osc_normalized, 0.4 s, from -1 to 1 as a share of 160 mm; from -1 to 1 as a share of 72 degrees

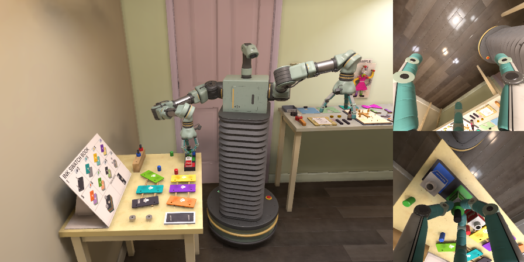R 415 -277 77, 0 0 -100, 87 50 0, 20, tips 0 -19 146, 16 3 145, -11 15 145. L 361 477 336, 0 0 -100, 0 -100 0, 142, tips 0 82 147, 71 -41 147, -71 -41 147. Base. Camera 1708 129 777, -89 -25 -39, -25 97 -4

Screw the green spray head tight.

[0.001, -0.007, 0.105, 0.001, 0.001, 0.008, 0.57, 0.000, -0.061, 0.008, 0.061, 0.037, 0.013, -0.061, 0.041, 0.013, 0.000, -0.003, 0.001, 0.000, 0.000, 0.000, -1.00, 0.000, 0.000, 0.000, 0.000, 0.000, 0.000, 0.000, 0.000, 0.000, 0.000, 0.000, 0.000]
